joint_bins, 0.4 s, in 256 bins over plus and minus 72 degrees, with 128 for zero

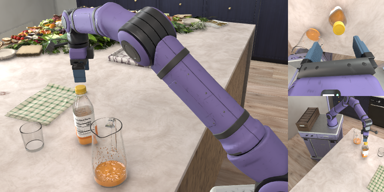R joints 24 44 -39 68 27 76 120, 756 -589 300, 1 -2 -100, -1 -100 2, 88. Camera 570 497 792, -2 -88 -48, -100 4 -2

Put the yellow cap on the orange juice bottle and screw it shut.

125 121 126 134 125 129 128 255
